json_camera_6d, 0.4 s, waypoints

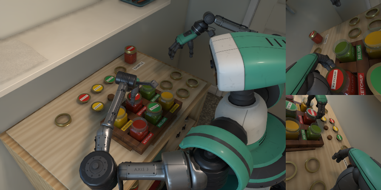R 199 -203 1132, -4 72 69, -99 8 -14, 89, tips 15 -6 125, 24 99 126, 6 99 126, -10 40 66, -22 39 59. L -40 6 995, -3 69 72, -11 72 -69, 62, tips 15 -8 124, 24 -86 125, 6 -85 125, -10 -40 64, -21 -39 58. Base. Camera 812, 4 -72 -69
{"right": {"position": [0.199, -0.203, 1.132], "rotation": [0.157, 0.685, -0.712, -0.987, 0.077, -0.143], "gripper": 0.089, "thumb": [0.015, -0.006, 0.125], "index": [0.024, 0.099, 0.126], "middle": [0.006, 0.099, 0.126], "ring": [-0.010, 0.040, 0.066], "little": [-0.022, 0.039, 0.059]}, "left": {"position": [-0.040, 0.006, 0.995], "rotation": [0.993, 0.106, -0.054, -0.114, 0.717, -0.688], "gripper": 0.062, "thumb": [0.015, -0.008, 0.124], "index": [0.024, -0.086, 0.125], "middle": [0.006, -0.085, 0.125], "ring": [-0.010, -0.040, 0.064], "little": [-0.021, -0.039, 0.058]}, "base": [0.000, 0.000, 0.000]}

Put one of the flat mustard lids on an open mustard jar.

{"right": {"position": [0.199, -0.203, 1.132], "rotation": [0.157, 0.685, -0.712, -0.987, 0.077, -0.143], "gripper": 0.089, "thumb": [0.015, -0.005, 0.125], "index": [0.024, 0.099, 0.126], "middle": [0.006, 0.099, 0.126], "ring": [-0.010, 0.040, 0.066], "little": [-0.021, 0.039, 0.059]}, "left": {"position": [-0.049, -0.008, 0.986], "rotation": [0.993, 0.107, -0.054, -0.114, 0.717, -0.687], "gripper": 0.076, "thumb": [0.015, 0.001, 0.124], "index": [0.024, -0.096, 0.125], "middle": [0.006, -0.095, 0.125], "ring": [-0.010, -0.040, 0.064], "little": [-0.021, -0.039, 0.059]}, "base": [0.000, 0.000, 0.000]}
